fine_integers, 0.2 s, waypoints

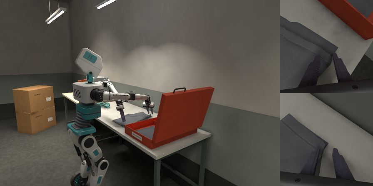R 755 -172 865, 47 25 -85, 47 -89 0, 36. L 341 -203 865, 6 -34 -94, -72 -67 20, 36. Base. Camera -685 -1692 1512, 63 75 -19, 77 -64 1
75527,-17155,86466,-28141,-6956,-8160,3592,34125,-20341,86498,26145,-10930,2708,3611,0,0,0

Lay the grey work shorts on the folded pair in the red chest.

74390,-18032,88712,-28066,-7531,-7741,4392,34449,-19334,89026,26093,-11544,2881,4411,0,0,-3
